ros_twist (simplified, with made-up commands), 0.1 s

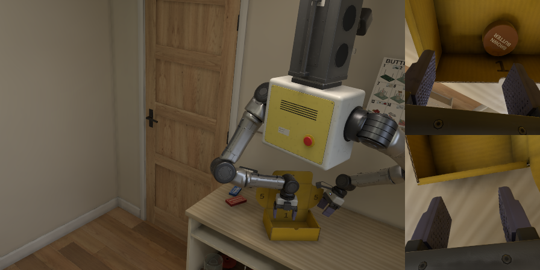R 293 3 129, -36 28 -89, 61 80 0, 56. L 110 105 115, 0 0 -100, 68 -73 0, 78. Base. Camera -1137 -660 1076, 62 69 -38, 76 -65 6

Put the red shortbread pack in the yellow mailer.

right_twist: {linear: {x: 0.000, y: 0.000, z: 0.000}, angular: {x: 0.00, y: 0.00, z: 0.00}}
right_gripper: {position: 0.056}
left_twist: {linear: {x: -0.198, y: 0.217, z: 0.000}, angular: {x: 0.00, y: 0.01, z: -0.62}}
left_gripper: {position: 0.078}
cmd_vel: {linear: {x: 0.000, y: 0.000}, angular: {z: 0.00}}
